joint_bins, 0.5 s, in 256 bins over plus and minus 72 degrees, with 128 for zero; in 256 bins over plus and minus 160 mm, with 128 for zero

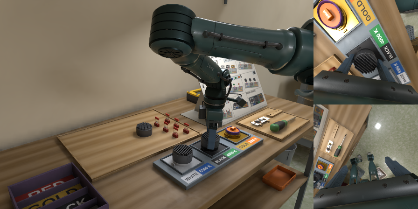R joints 117 36 -92 105 -65 98 -109, 399 -119 312, 0 0 -100, 0 -100 0, 110. L joints 47 107 -78 136 -105 61 121, 228 400 47, 0 0 -100, -100 6 0, 66. Torso joints 397. Base. Camera -494 521 447, 93 7 -37, 8 -100 1

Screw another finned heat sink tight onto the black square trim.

128 128 128 128 128 128 128 255 127 128 128 128 128 127 120 124 128 128 128 128
